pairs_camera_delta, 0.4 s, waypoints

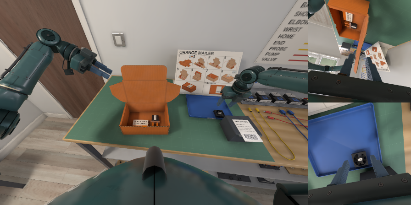R 402 10 585, 2 59 81, 99 8 -8, 55. L -208 -130 462, 79 44 43, 0 -70 71, 32. Base. Head 0 45. Camera 1355, 0 -71 -71

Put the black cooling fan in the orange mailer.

R: position x=+0 y=+8 z=+8 rotation rx=+0.0 ry=-0.5 rz=-0.4 | L: position x=-1 y=+0 z=+0 rotation rx=+0.1 ry=+0.5 rz=+0.3 | base forward=+0 left=+0 turn_left=+0.0
